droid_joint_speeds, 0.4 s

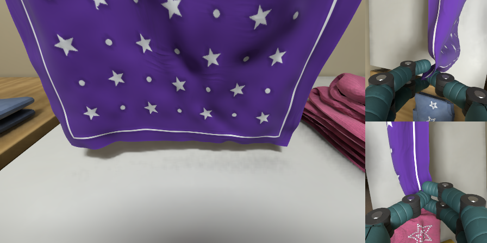R joints 108 75 -32 132 110 -99 89, 366 -138 333, 35 24 -91, 94 -4 35, 0, tips 0 -3 144, 12 3 146, -12 2 146. L joints 115 76 -42 132 -71 98 -91, 374 139 333, 37 -18 -91, -93 -4 -37, 0, tips 0 8 144, 12 -3 147, -12 -2 146. Torso joints 423. Base. Head 0 31. Camera 191 0 178, 85 0 -52, 0 -100 0

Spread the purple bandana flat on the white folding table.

[0.02, 0.07, 0.08, 0.19, 0.11, 0.04, 0.15, 1.00, 0.000, 0.000, 0.000, 0.000, 0.000, 0.000, 0.000, 0.000, 0.000, 0.08, 0.07, 0.01, 0.18, 0.11, -0.05, 0.15, 1.00, 0.000, 0.000, 0.000, 0.000, 0.000, 0.000, 0.000, 0.000, 0.000, -0.001, 0.000, 0.000, 0.000, 0.00, 0.00]
